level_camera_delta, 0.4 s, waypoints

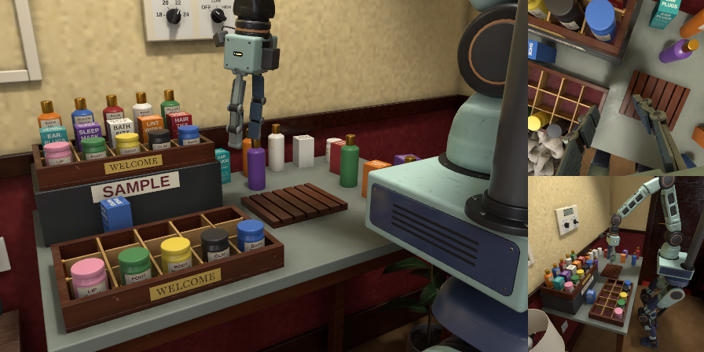R -40 204 837, -10 99 5, 45 1 89, 63. Base. Camera 1192, -1 33 94, 100 2 0

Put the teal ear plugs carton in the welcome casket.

R459502644508533510500 B500500500
